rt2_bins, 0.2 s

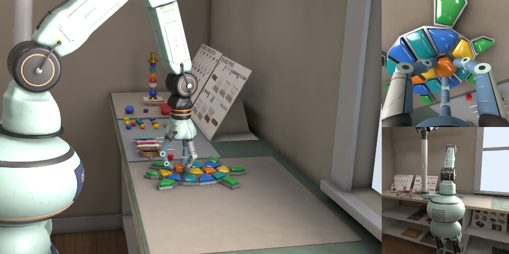R 385 98 835, -1 0 -100, -50 87 0, 37, tips 0 -28 145, 22 13 145, -23 13 145. Base. Camera 101 -1374 1362, 20 94 -26, 98 -20 2

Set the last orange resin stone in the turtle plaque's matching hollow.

0 128 128 127 128 128 128 215 128 127 129 130 129 129 125 129 129 128 128 128
